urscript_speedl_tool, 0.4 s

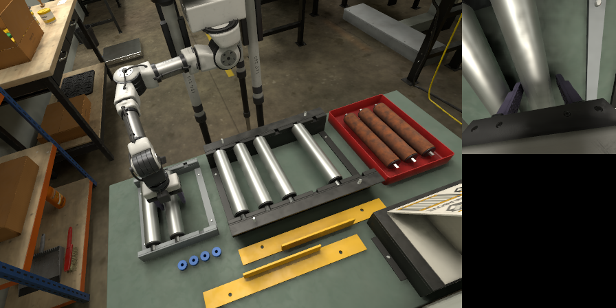R -311 735 427, 0 100 0, 95 0 30, 64. Base. Camera 768, -11 76 64, 99 15 0

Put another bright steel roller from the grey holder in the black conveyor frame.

speedl(in_tool([0.000, 0.000, 0.000, 0.00, 0.00, 0.00]), a=5)
rq_move(181)
set_base([0.000, 0.000, 0.000])
